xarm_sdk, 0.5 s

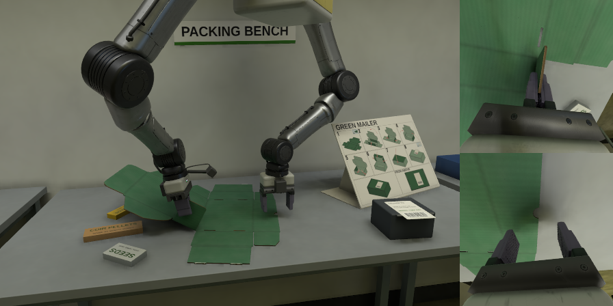R 33 -20 843, 0 0 -100, -82 -58 0, 70. L 242 172 867, -17 -7 -98, -39 92 0, 2. Base. Camera -283 891 1245, 45 -86 -24, -89 -46 -3
right.set_servo_cartesian([33.1, -20.3, 843.2, 179.8, 0.2, -54.7])
right.set_gripper_position(633)
left.set_servo_cartesian([242.3, 172.4, 866.8, 180.0, -10.9, -157.0])
left.set_gripper_position(21)
base.move(0.0, 0.0, 0.0)

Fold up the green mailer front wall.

right.set_servo_cartesian([32.5, -20.8, 839.3, 179.7, 0.0, -55.8])
left.set_servo_cartesian([267.2, 206.1, 866.4, 179.8, -9.9, -145.9])
left.set_gripper_position(0)
base.move(-0.1, 0.0, 0.0)
